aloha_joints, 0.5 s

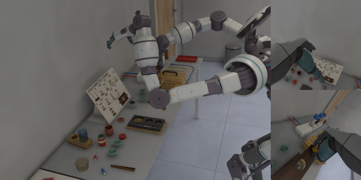R joints 139 9 -113 79 79 -89 113, 851 48 274, 0 0 -100, 70 -71 0, 18, tips 20 39 152, 34 82 155, 8 73 150. L joints 99 52 -11 101 41 -109 77, 753 506 604, 54 -33 -77, -53 -85 0, 119, tips 21 14 152, 30 -130 154, 6 -130 154. Torso joints 405. Base. Camera -614 1602 1189, 67 -58 -47, -68 -72 -8
[1.724, 0.908, -0.200, 1.767, 0.722, -1.911, 1.351, 1.00, 0.021, 0.014, 0.152, 0.030, -0.130, 0.154, 0.006, -0.130, 0.154, 2.430, 0.160, -1.970, 1.385, 1.376, -1.555, 1.976, 0.15, 0.020, 0.039, 0.152, 0.034, 0.082, 0.155, 0.008, 0.073, 0.150, 0.405, 0.000, 0.000, 0.000]

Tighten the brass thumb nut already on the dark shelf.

[1.725, 0.906, -0.203, 1.763, 0.721, -1.908, 1.349, 1.00, 0.021, 0.013, 0.152, 0.030, -0.130, 0.154, 0.006, -0.130, 0.154, 2.402, 0.069, -1.977, 1.216, 1.487, -1.720, 2.183, 0.00, 0.026, 0.063, 0.144, 0.032, 0.066, 0.150, 0.009, 0.073, 0.150, 0.405, 0.000, 0.000, 0.000]
